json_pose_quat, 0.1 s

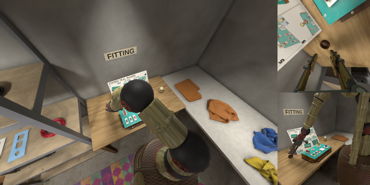R 503 448 93, 45 42 -79, -89 26 -37, 48. Base. Camera 46 187 914, 59 -5 -80, -8 -100 0
{"arm": {"position": [0.503, 0.448, 0.093], "rotation": [0.326, -0.607, 0.724, 0.020], "gripper": 0.048}, "base": [0.000, 0.000, 0.000]}

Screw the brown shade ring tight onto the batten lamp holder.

{"arm": {"position": [0.514, 0.451, 0.085], "rotation": [0.270, -0.619, 0.738, 0.016], "gripper": 0.068}}
